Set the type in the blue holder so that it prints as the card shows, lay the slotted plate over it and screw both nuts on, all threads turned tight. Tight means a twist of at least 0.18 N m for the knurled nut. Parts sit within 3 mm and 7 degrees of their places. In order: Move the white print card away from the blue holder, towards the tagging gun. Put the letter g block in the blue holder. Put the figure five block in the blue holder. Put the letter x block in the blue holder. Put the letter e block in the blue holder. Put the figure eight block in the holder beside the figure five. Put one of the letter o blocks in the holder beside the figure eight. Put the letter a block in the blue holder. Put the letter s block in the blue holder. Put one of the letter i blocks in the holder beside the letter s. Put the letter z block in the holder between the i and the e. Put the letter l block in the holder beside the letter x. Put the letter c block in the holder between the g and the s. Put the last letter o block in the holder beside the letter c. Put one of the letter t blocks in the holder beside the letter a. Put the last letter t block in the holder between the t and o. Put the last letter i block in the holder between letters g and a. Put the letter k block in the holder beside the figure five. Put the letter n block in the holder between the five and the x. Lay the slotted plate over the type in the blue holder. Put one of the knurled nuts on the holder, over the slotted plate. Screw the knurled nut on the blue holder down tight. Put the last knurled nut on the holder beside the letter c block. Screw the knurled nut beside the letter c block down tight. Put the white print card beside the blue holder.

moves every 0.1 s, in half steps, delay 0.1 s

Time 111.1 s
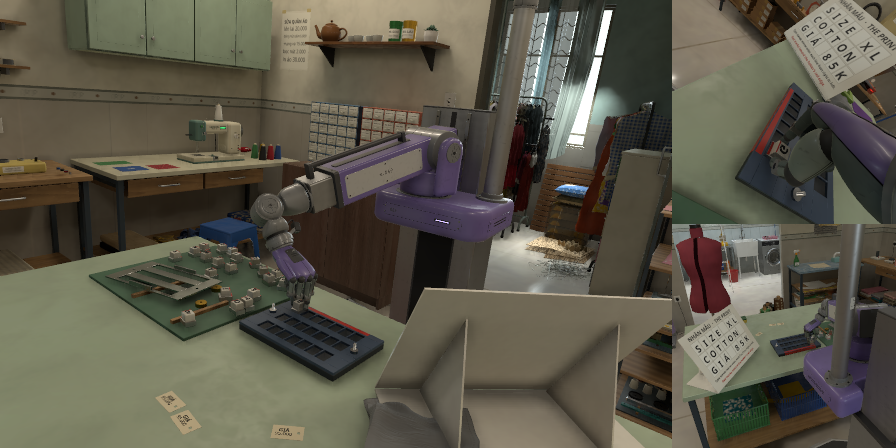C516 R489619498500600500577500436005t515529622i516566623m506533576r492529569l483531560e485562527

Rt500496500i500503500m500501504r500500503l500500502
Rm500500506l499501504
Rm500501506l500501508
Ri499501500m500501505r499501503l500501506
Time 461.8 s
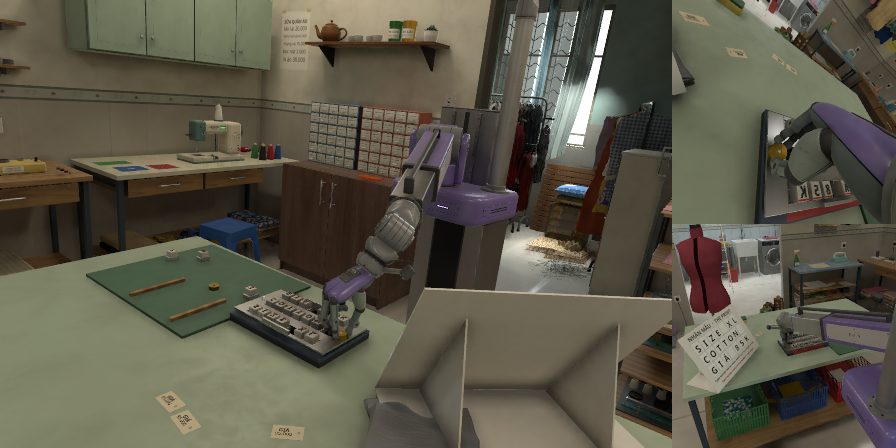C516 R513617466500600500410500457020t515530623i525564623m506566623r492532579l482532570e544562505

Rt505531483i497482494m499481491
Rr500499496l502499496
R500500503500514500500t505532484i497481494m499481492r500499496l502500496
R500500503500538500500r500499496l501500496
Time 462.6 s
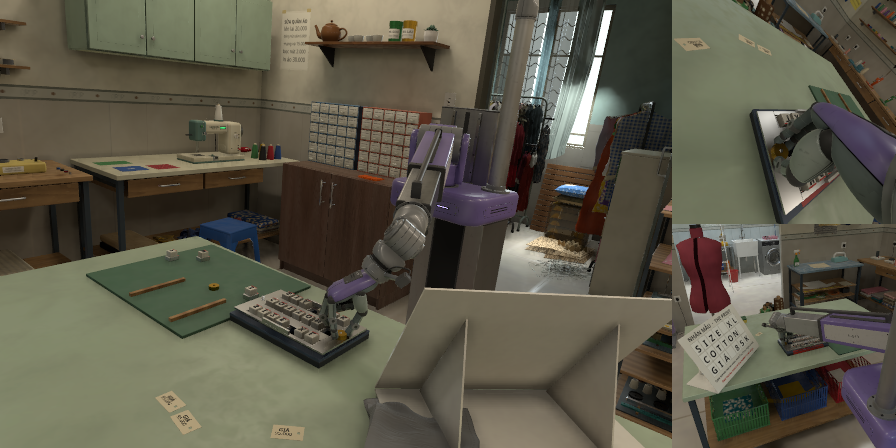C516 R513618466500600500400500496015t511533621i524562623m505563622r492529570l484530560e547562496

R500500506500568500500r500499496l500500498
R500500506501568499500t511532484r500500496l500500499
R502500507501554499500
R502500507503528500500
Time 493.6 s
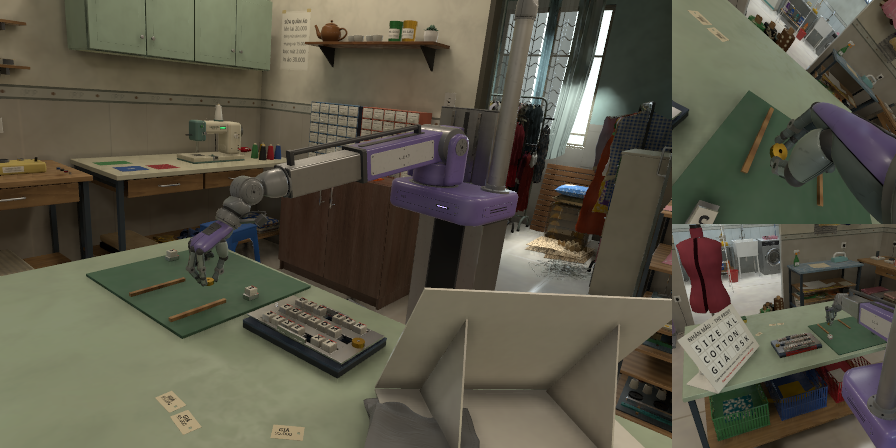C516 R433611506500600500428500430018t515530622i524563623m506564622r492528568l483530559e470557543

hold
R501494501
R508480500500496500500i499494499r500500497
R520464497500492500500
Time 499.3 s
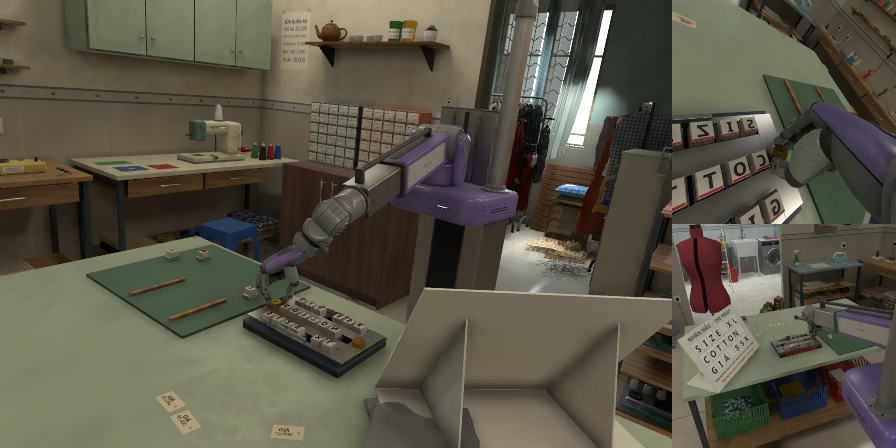C516 R475617495500600500400500496018t514530621i524562622m505563622r492528564l483531556e516561521

R501502501
hold
hold
hold
R499494501
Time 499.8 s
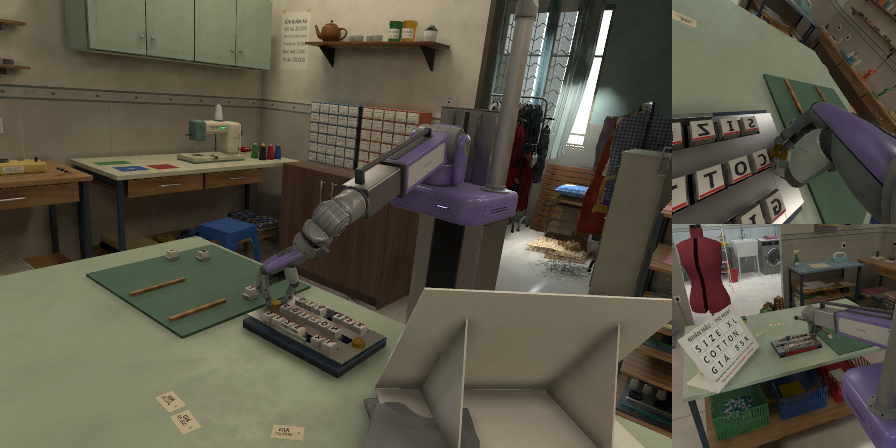C516 R475617495500600500400500496018t514530621i524562622m505563622r492528564l483531556e516562521

R499490501
R499486501t503511497i498494498m501494497
R501484501
R501482501
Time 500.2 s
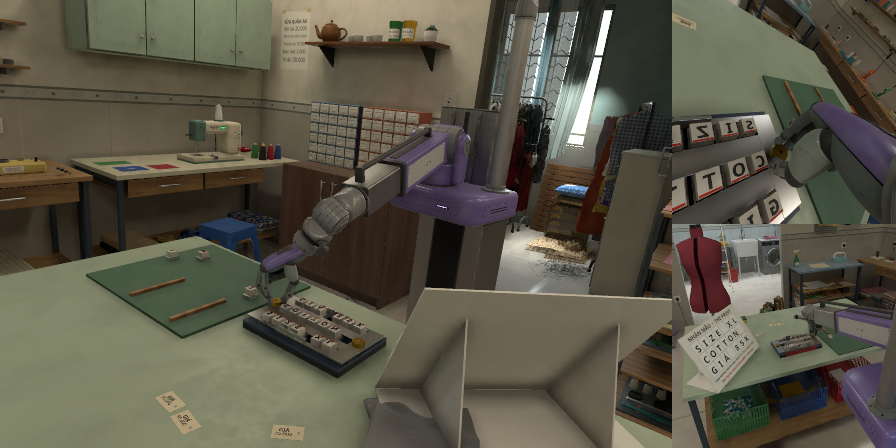C516 R475616495500600500400500496018t514529622i523562622m506563622r492528564l483531556e516560521

R501478501
R499472501t501512497m500496499
R496468504
R488470516
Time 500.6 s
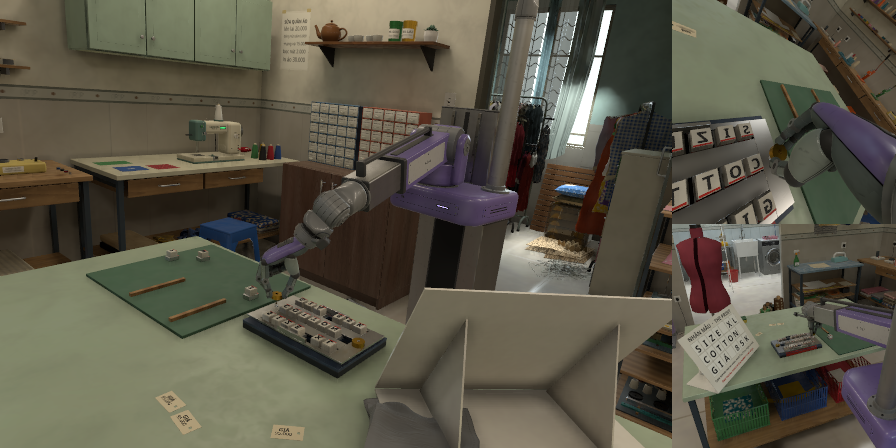C516 R475611495500600500400500496018t516529622i523562622m507563622r492528564l483531556e516557521

R474474530
R453482549500502500500t500508498i500496500m500497499
R435490565
R421496579500504500500
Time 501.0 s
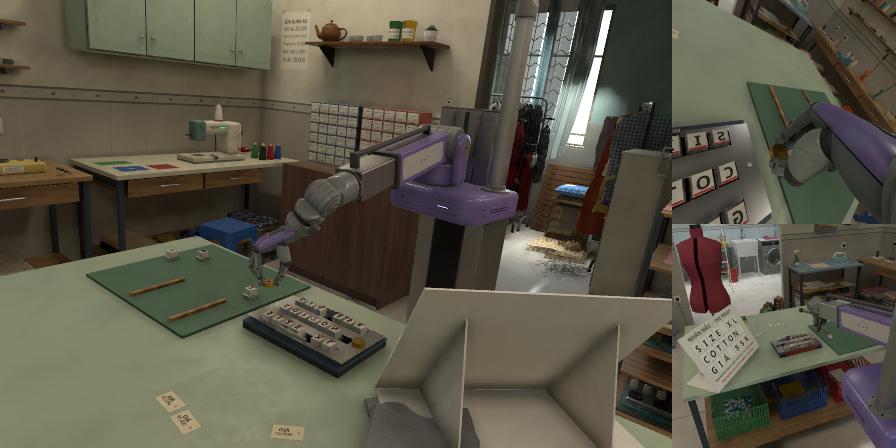C516 R468607502500600500400500497019t515529622i523563623m507563622r492528564l483531556e511553526

R414498586t500509497i499495498m500496498
R412498588501504501500t501511497i499494498m500495498
R411498589t501512496
R411506589501504501500
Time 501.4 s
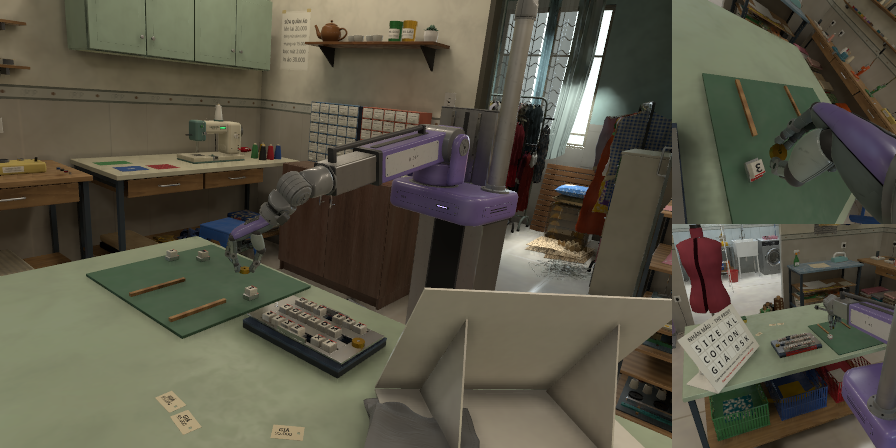C516 R450607519500600500400500499018t515530622i524562622m507563622r492528564l483531556e497552539

R415516585
R432536570499504501500
R450552552
R472554529
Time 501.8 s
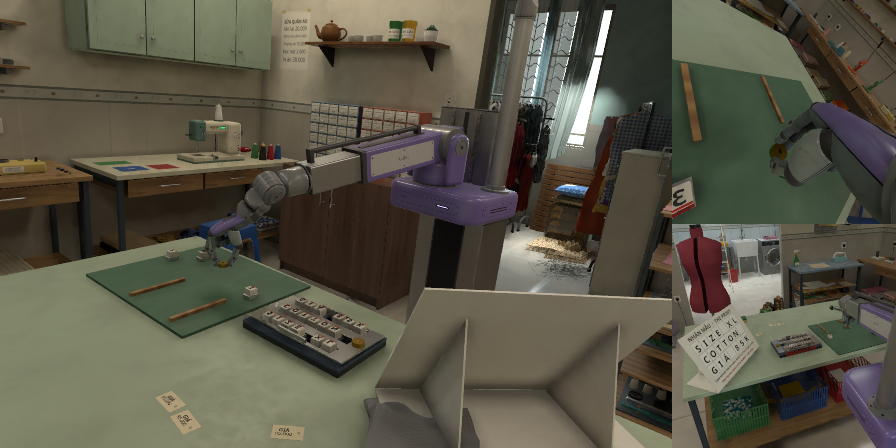C516 R434612535500600499400500501018t515530622i524562622m507563622r492528564l483531556e483556553

R490542510
R500522503
R501508501
hold
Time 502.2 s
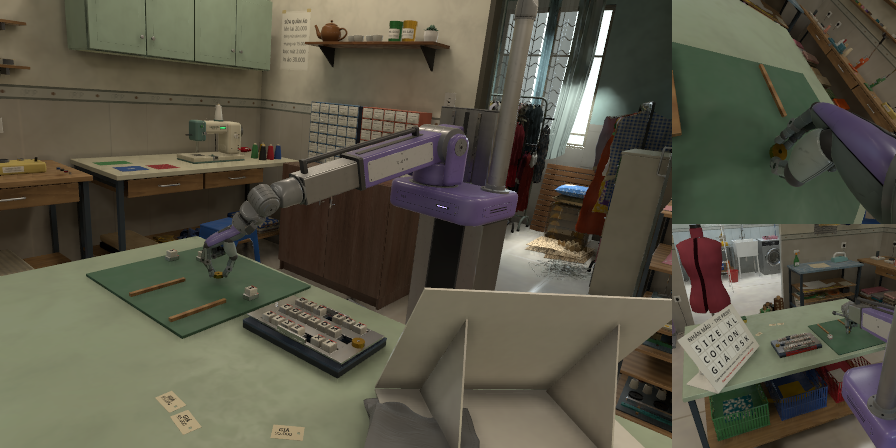C516 R431620538500600500400500501018t515530622i524562622m507563622r492528564l483531556e479564555

hold
hold
R501504501
R501512501
R501514501
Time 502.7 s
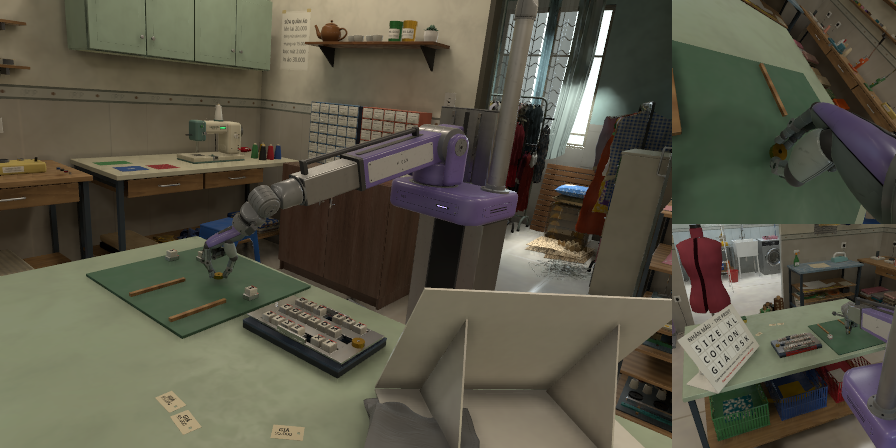C516 R431621538500600500400500501018t515530622i524562622m507563622r492528564l483531556e479564555

R501510501
R500506503
R499504501t501509498i499495499m500496499
Rt500503500i500498500m500499500r500500499
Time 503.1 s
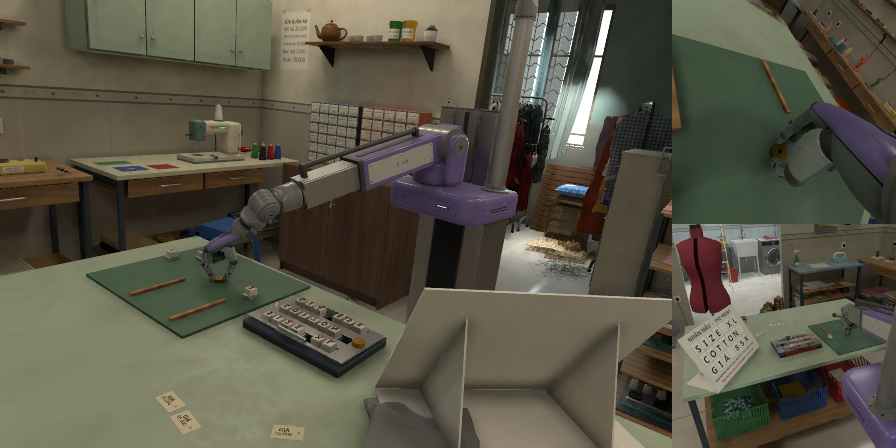C516 R431623538500600500400500501018t515530622i524562622m507563622r492528564l483531556e479567555

Rt500499500i500501500m500501500r499500500
R501498501r499500500
Rt500499500i500501500r500500499
Rt500499500m500501500r501500500
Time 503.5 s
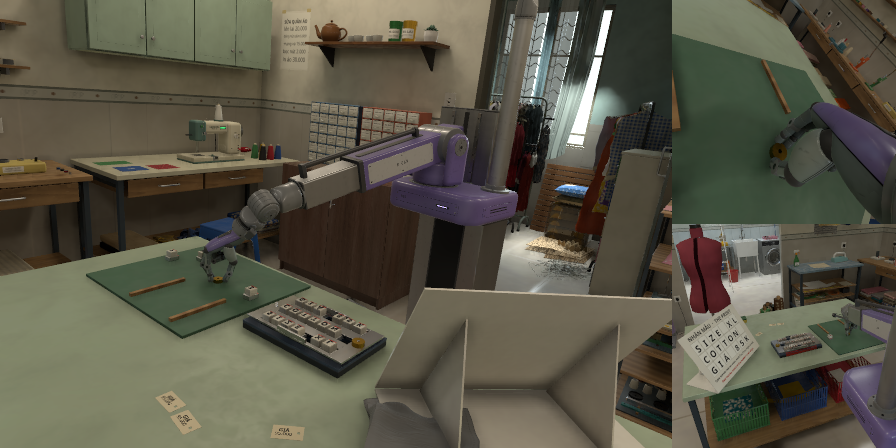C516 R431623538500600500400500501021t515529622i524564623m507565622r492528565l483531557e479567555

Rt500497500i500503500m500503500
Rt500492500i500507500m500508500r500500503l500500504
Ri500507500m500506500r499501506l500500505
Rt500496500l499501509
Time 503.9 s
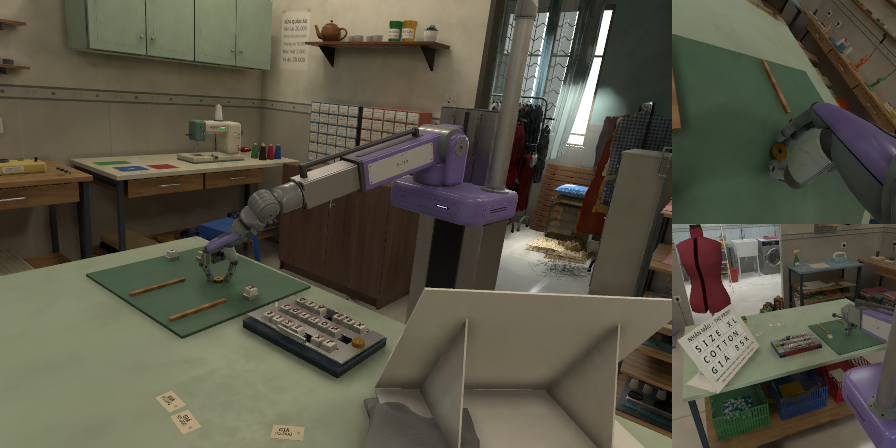C516 R431623537500600500400500501031t515524622i524569623m507571623r492528567l483531559e479567555

Ri500502500r499503506l499501506
Rm499501500r500502505
Ri500501500r500501503l500501502
R501496501r500500504l500501505
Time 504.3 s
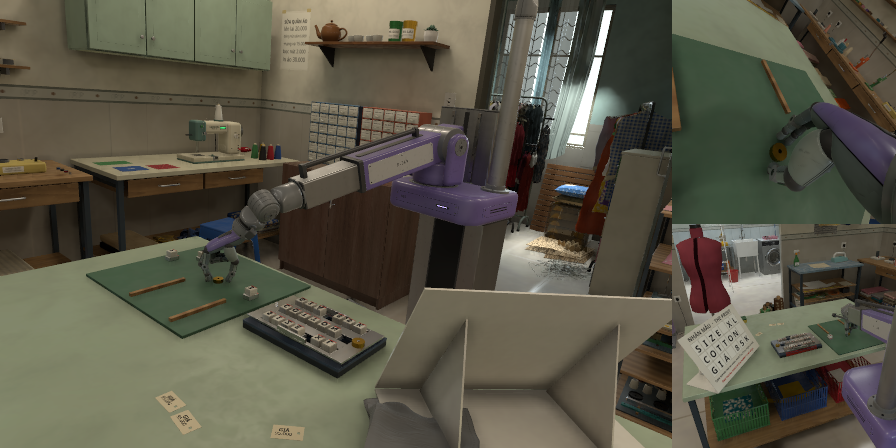C516 R431623538500600500400500501036t515521622i524572623m506573623r492531574l482532565e479567555

R501490501
R501480501
R500468503
R502456507
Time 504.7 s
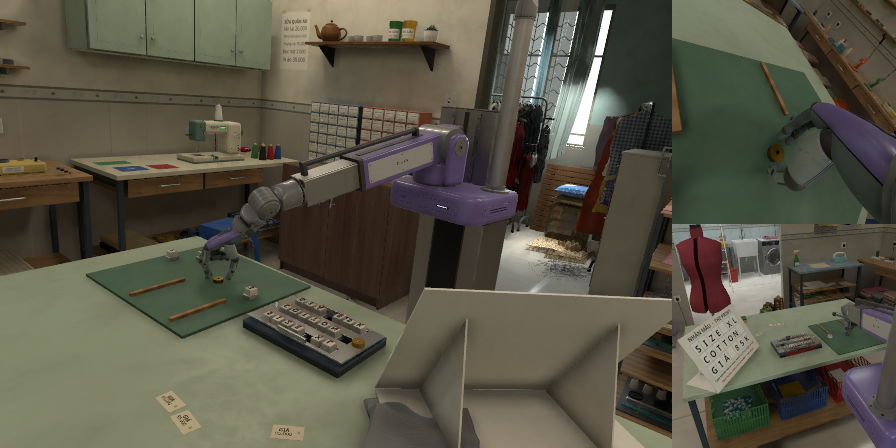C516 R432621537500600500400500501037t515521622i524573623m506573623r492531578l482532570e479565555

R503452511l501500501
R504468510
hold
hold
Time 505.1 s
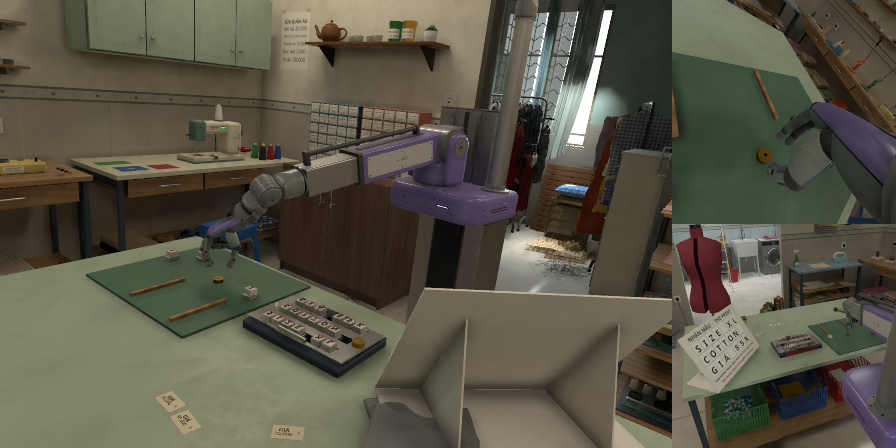C516 R432613539500600500400500501037t515521622i524573623m506573623r492531578l482532570e480558557

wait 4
Ri499502500m500499500
Rt500493501i498509500m500491497
Rt500482502i496520499m499477486
Rt500476501i494525497m499471476
Rt501478499i495521496m501474471
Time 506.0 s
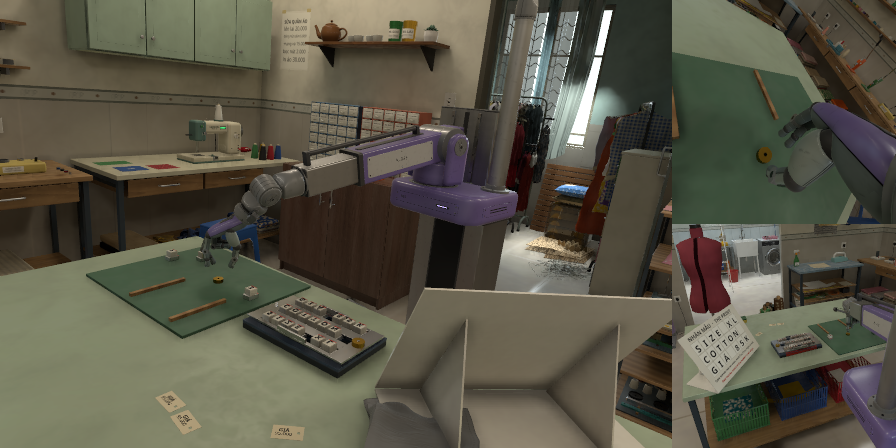C516 R432614539500600500400500501043t515514623i522583623m506563618r492531578l482532570e480558557

Rt500484498i495512497m501487482
Rm501494491
Rt500496499m500498494
hold
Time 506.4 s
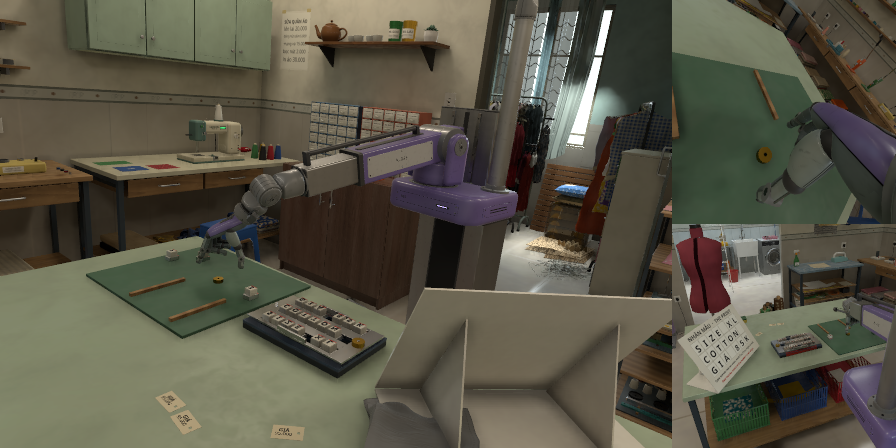C516 R432614539500600500400500501064t515491622i516603619m506538592r492531578l482532570e480558557

R500494503494500500500t500503500i500497501
R500490503484500499500t500507500i500494502
R500490506470498499500t500510500i500491503
R499492507458498501500t500511500i500490503
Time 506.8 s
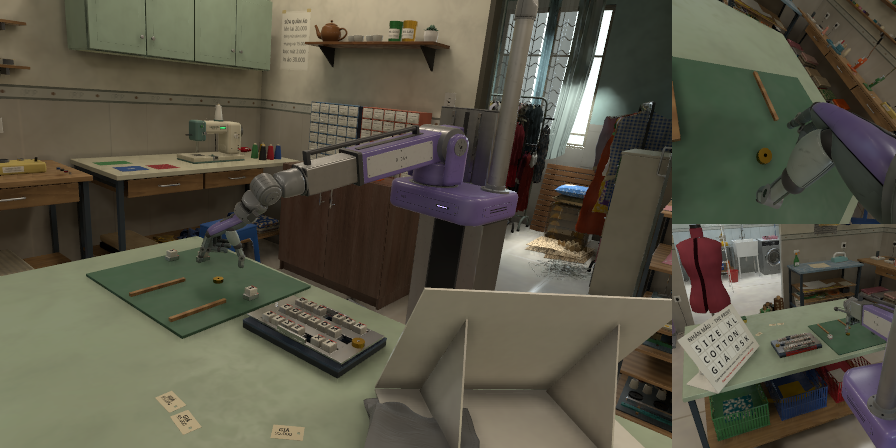C516 R432613539500600495400500501060t515493622i515601619m506537587r492531578l482532570e480558559

R500496508446498501500t500511500i500490502
R500502508436496500500t500511500i500489502
R499508510436496500500t500510500i500489501
R499512510441498501500t500507500i500490501
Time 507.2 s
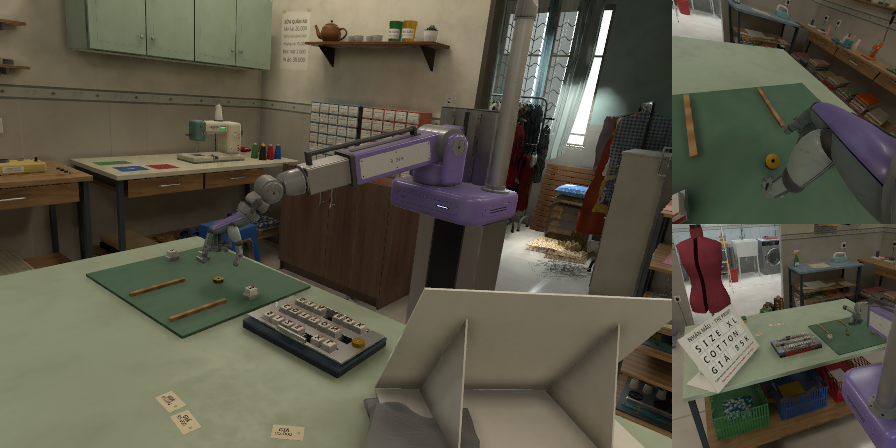C516 R432612538501592460400501499041t515507622i515588622m506537587r492531578l482532570e481562574

R499520507453500499500t500506500i500490500
R499526507467500499500t500505500i500496500
R499522504480500500500t500505500
R499510504t500506500i499499500
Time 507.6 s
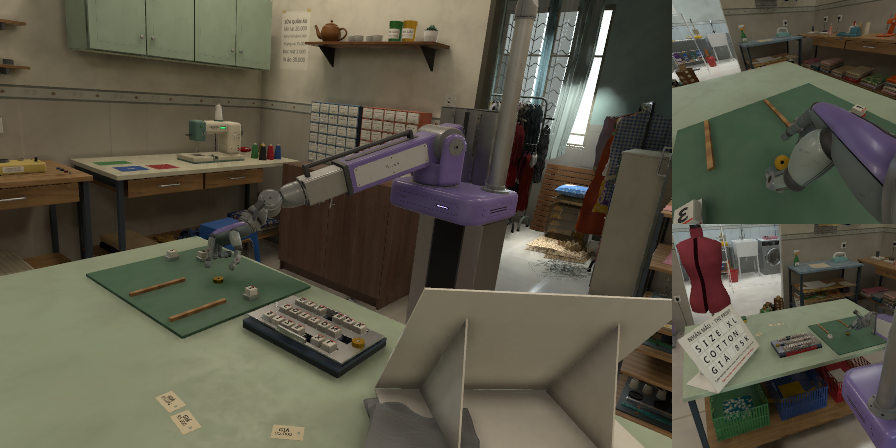C516 R432616538502574432400500498026t515516622i516576623m506537587r492531578l482532570e480573585

Rt500497500i500497500
Rt500501499i500491499m500499498r500500498l500500499
Rt500499500i500498500m501500500r500500499l500500501
R500500500t500504500l500500501
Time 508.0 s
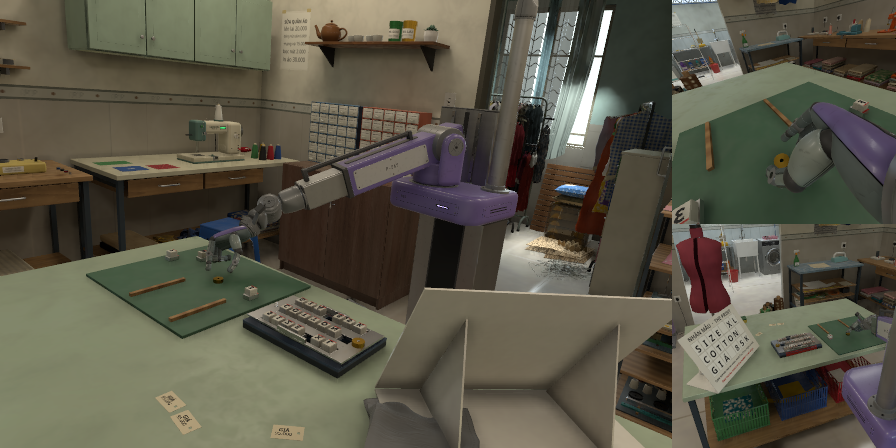C516 R431617539502571430400500498022t515517622i515573623m506536587r492531578l482532570e480575587

R500510500t500503500i500499500
R501522501t501508498i501492499m500499497r500499497l501500498
R501526501t500502500i500501500m499500500r499500500l501500500
R501524501
